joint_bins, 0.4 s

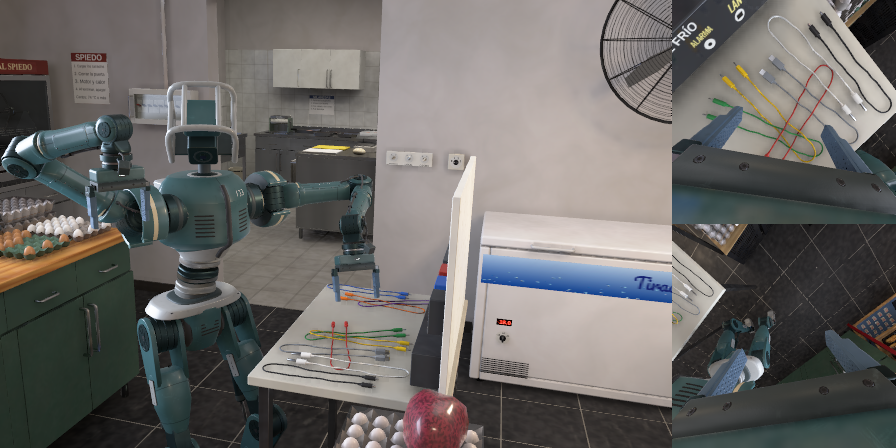R joints 22 126 11 115 -43 104 -153, 262 -360 441, 0 0 -100, 0 -100 0, 110. L joints 101 69 -110 123 78 -63 32, 430 259 152, 30 -14 -94, -42 -91 0, 110. Torso joints 489. Base. Camera 1563 -905 771, -71 67 -24, 68 73 2

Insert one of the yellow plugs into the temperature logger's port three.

127 128 128 128 128 128 128 255 128 128 128 128 128 128 128 255 128 138 101 117
